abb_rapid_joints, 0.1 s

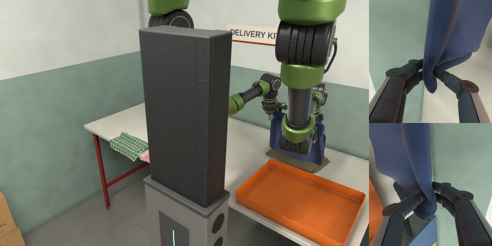R joints -10 18 89 -2 -98 10, 690 -141 1102, 76 -1 -66, 66 -1 76, 3, tips 0 -11 144, 12 8 147, -12 10 148. L joints -18 21 84 -3 -97 17, 692 58 1102, 75 -1 -66, -66 1 -76, 3, tips 0 10 143, 12 -10 148, -12 -9 147. Torso joints 843. Base. Camera -642 -458 1704, 68 59 -43, 64 -76 -2
T_ROB_R: MoveAbsJ [-9.8,18.1,88.8,-1.6,-97.9,10.1], vmax, fine, tool0;
T_ROB_R: g_MoveTo 3.0;
T_ROB_R: Set_thumb [0.0,-11.3,144.4];
T_ROB_R: Set_index [11.5,7.7,147.1];
T_ROB_R: Set_middle [-11.5,9.9,147.7];
T_ROB_L: MoveAbsJ [-18.1,21.4,84.0,-2.7,-96.6,16.8], vmax, fine, tool0;
T_ROB_L: g_MoveTo 2.5;
T_ROB_L: Set_thumb [0.0,10.0,143.4];
T_ROB_L: Set_index [11.5,-10.5,147.7];
T_ROB_L: Set_middle [-11.5,-8.8,147.1];
Set_torso [842.7];
Set_base [0.0,0.0,0.0];

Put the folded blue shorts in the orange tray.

T_ROB_R: MoveAbsJ [-9.9,18.1,88.9,-1.8,-97.8,10.3], vmax, fine, tool0;
T_ROB_R: g_MoveTo 0.4;
T_ROB_R: Set_thumb [0.0,14.8,130.0];
T_ROB_R: Set_index [11.5,-15.2,134.8];
T_ROB_R: Set_middle [-11.5,-13.9,135.5];
T_ROB_L: MoveAbsJ [-18.0,21.3,84.2,-2.7,-96.5,16.6], vmax, fine, tool0;
T_ROB_L: g_MoveTo 0.0;
T_ROB_L: Set_thumb [0.0,-13.8,130.6];
T_ROB_L: Set_index [11.5,13.8,135.4];
T_ROB_L: Set_middle [-11.5,13.0,135.8];
Set_base [-4.1,-47.6,-0.4];
